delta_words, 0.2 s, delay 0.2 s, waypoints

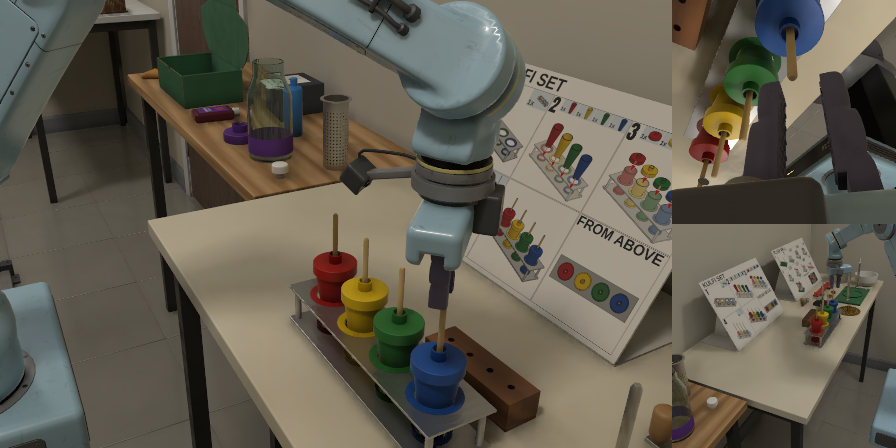R 101 317 533, 0 100 0, -32 0 -95, 19. Camera 496, 0 44 90, 100 -1 0

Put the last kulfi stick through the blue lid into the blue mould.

R left 32 up 68 away 2 ccw 1 open 53
